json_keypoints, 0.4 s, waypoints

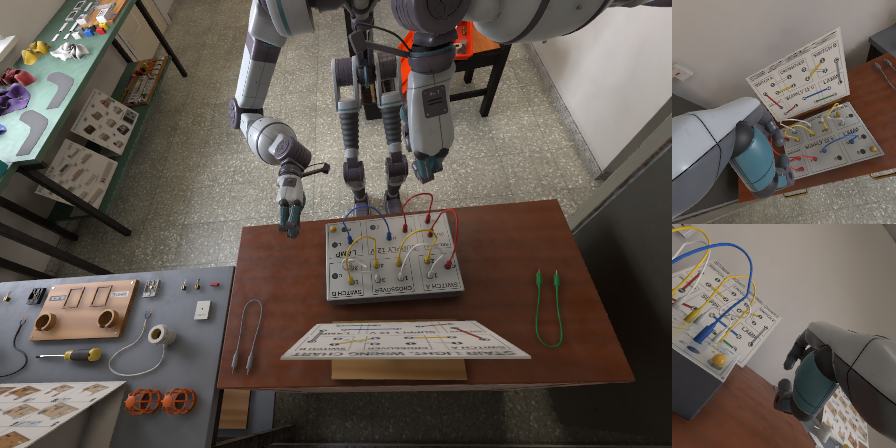R 651 -245 89, 78 -14 -61, 62 6 78, 8, tips 24 38 133, 27 78 135, 8 54 93. L 638 60 333, -25 -5 -97, -95 -17 25, 8, tips 24 -38 133, 26 -78 136, 9 -54 93. Base. Camera 1030 -27 799, -49 -12 -86, 3 99 -16
{"right": {"points": [557.8, -228.5, 162.5, 642.8, -246.2, 78.4, 660.1, -244.5, 100.2], "thumb": [23.7, 38.1, 133.3], "index": [26.5, 78.4, 135.3], "middle": [8.2, 54.4, 92.9]}, "left": {"points": [668.0, 66.2, 449.0, 625.1, 58.0, 336.4, 651.8, 62.7, 329.4], "thumb": [24.0, -38.0, 133.1], "index": [26.1, -78.4, 135.6], "middle": [8.7, -54.2, 93.0]}, "base": [0.0, 0.0, 0.000]}

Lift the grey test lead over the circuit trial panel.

{"right": {"points": [605.5, -236.5, 175.3, 670.0, -263.1, 76.6, 689.2, -273.3, 96.3], "thumb": [24.3, 37.5, 133.2], "index": [27.1, 78.1, 135.2], "middle": [8.0, 54.4, 92.3]}, "left": {"points": [668.1, 66.4, 448.9, 625.0, 58.1, 336.3, 652.0, 62.9, 329.2], "thumb": [24.4, -38.2, 133.6], "index": [26.0, -78.2, 135.6], "middle": [8.7, -54.2, 93.2]}}
